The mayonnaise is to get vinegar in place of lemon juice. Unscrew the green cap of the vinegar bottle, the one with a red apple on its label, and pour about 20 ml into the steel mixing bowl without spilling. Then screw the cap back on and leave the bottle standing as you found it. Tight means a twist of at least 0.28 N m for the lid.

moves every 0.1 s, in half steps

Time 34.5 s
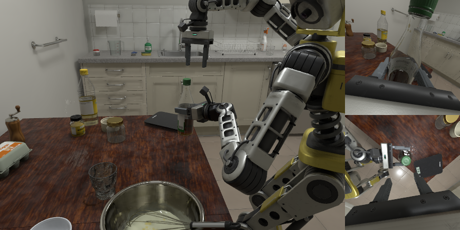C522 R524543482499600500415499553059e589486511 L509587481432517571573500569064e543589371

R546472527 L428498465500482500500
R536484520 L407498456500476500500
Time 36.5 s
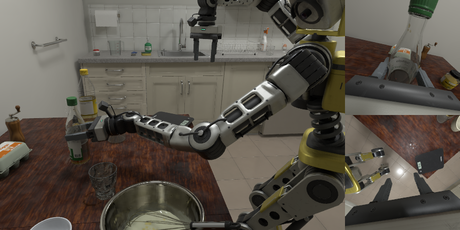C522 R531540486499600500415500553059e597481518 L411594432402517495495499600064e523578391

L491536497
L499528501499500499500
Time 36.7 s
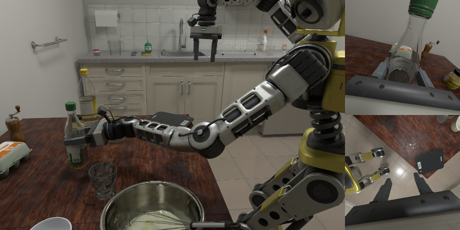C522 R531540486499600500415500553059e597481518 L411598432402517495495500600064e523578393

L503518503
L501508501
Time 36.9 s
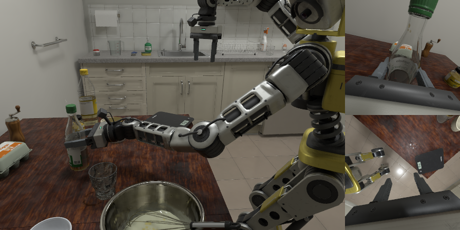C522 R531540486500600500415500553059e597481518 L411600432402518495495500600064e524579394

hold
hold
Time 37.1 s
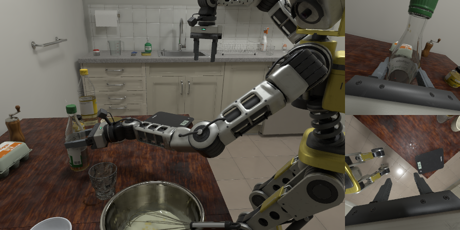C522 R531540486499600500415500553059e597481518 L411600432402518495495500600064e524579395

hold
hold
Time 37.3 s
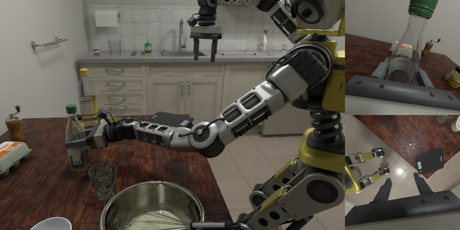C522 R531540486499600500415500553059e597481518 L411600432402518495495500600064e524579395

hold
hold
